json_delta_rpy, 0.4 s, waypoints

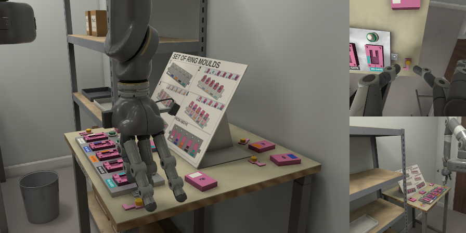R 309 -254 62, 0 -3 -100, 4 -100 3, 31, tips 0 -31 176, 30 122 159, 0 24 178, -30 123 159. Base. Camera 95 -827 376, 45 85 -28, 89 -46 0

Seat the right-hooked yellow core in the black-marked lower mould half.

{"arm": {"position": {"x": -0.8, "y": -1.9, "z": -12.5}, "rotation": {"roll": -0.2, "pitch": 0.0, "yaw": -0.2}, "grip": 0.13, "thumb": {"thumb_x": 0.0, "thumb_y": 6.0, "thumb_z": -1.5}, "index": {"index_x": 0.0, "index_y": -2.9, "index_z": 1.5}, "middle": {"middle_x": 0.0, "middle_y": -6.9, "middle_z": -2.0}, "ring": {"ring_x": 0.0, "ring_y": -3.5, "ring_z": 2.5}}, "base": {"forward": -0.2, "left": 0.0, "turn_left": 0.0}}
